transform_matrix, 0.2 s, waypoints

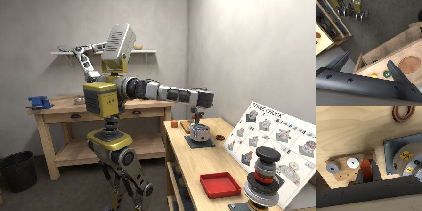R 425 -342 70, -2 2 -100, -69 -72 0, 15. L 331 316 410, 0 0 -100, 0 100 0, 110. Base. Camera -552 -799 509, 74 60 -28, 62 -78 -3
right matrix: 0.720 -0.694 -0.021 0.425 -0.693 -0.720 0.023 -0.342 -0.032 -0.002 -0.999 0.070; gripper: 0.015
left matrix: -1.000 -0.001 0.000 0.331 -0.001 1.000 -0.001 0.316 0.000 -0.001 -1.000 0.410; gripper: 0.110
base: 0.000 0.000 0.000

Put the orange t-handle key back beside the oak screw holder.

right matrix: 0.720 -0.694 -0.022 0.425 -0.694 -0.720 0.023 -0.342 -0.032 -0.001 -0.999 0.071; gripper: 0.030
